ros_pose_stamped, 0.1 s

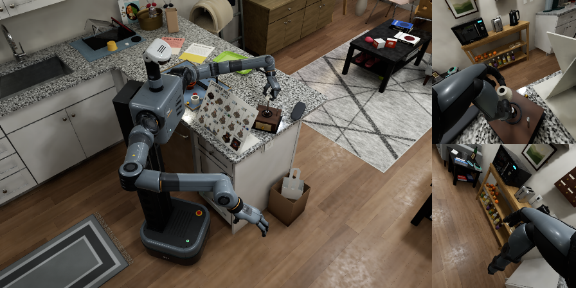R 627 -446 314, 0 0 -100, 100 7 0, 96, tips 16 -13 122, 29 106 123, 6 107 124, -18 107 121. L 517 510 203, -19 -32 -93, -83 55 -1, 17, tips 17 -23 108, 26 -68 110, 6 -45 66, -13 -42 58. Base. Camera 739 -1152 1494, -23 66 -71, 95 30 -2
right_pose: {position: {x: 0.6274, y: -0.4461, z: 0.3141}, orientation: {x: -0.683, y: -0.730, z: 0.000, w: 0.001}}
right_gripper: {position: 0.0960}
right_thumb: {thumb_x: 0.0165, thumb_y: -0.0129, thumb_z: 0.1218}
right_index: {index_x: 0.0291, index_y: 0.1060, index_z: 0.1235}
right_middle: {middle_x: 0.0056, middle_y: 0.1068, middle_z: 0.1244}
right_ring: {ring_x: -0.0180, ring_y: 0.1069, ring_z: 0.1210}
left_pose: {position: {x: 0.5170, y: 0.5101, z: 0.2028}, orientation: {x: 0.464, y: -0.866, z: 0.095, w: 0.162}}
left_gripper: {position: 0.0166}
left_thumb: {thumb_x: 0.0168, thumb_y: -0.0232, thumb_z: 0.1079}
left_index: {index_x: 0.0259, index_y: -0.0680, index_z: 0.1097}
left_middle: {middle_x: 0.0056, middle_y: -0.0446, middle_z: 0.0655}
left_ring: {ring_x: -0.0134, ring_y: -0.0417, ring_z: 0.0580}
base: {forward: 0.0000, left: 0.0000, turn_left: 0.000}

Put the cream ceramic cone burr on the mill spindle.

right_pose: {position: {x: 0.6275, y: -0.4461, z: 0.3140}, orientation: {x: -0.683, y: -0.730, z: -0.001, w: 0.001}}
right_thumb: {thumb_x: 0.0167, thumb_y: -0.0124, thumb_z: 0.1220}
right_index: {index_x: 0.0294, index_y: 0.1065, index_z: 0.1231}
right_ring: {ring_x: -0.0176, ring_y: 0.1069, ring_z: 0.1210}
left_pose: {position: {x: 0.5210, y: 0.5087, z: 0.2027}, orientation: {x: 0.464, y: -0.866, z: 0.095, w: 0.163}}
left_gripper: {position: 0.0021}
left_thumb: {thumb_x: 0.0178, thumb_y: -0.0261, thumb_z: 0.1071}
left_index: {index_x: 0.0258, index_y: -0.0628, index_z: 0.1076}
left_middle: {middle_x: 0.0056, middle_y: -0.0446, middle_z: 0.0656}
left_ring: {ring_x: -0.0135, ring_y: -0.0416, ring_z: 0.0581}
base: {forward: 0.0000, left: 0.0000, turn_left: -0.001}
